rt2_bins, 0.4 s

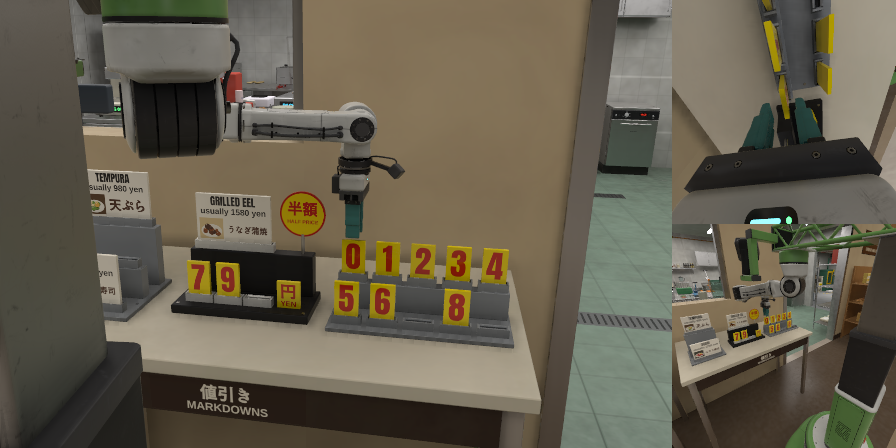R 835 -197 184, 0 0 -100, -99 10 0, 32. Base. Camera -403 -253 575, 95 7 -29, 8 -100 1

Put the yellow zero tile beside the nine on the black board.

0 128 129 110 128 128 128 167 128 128 128
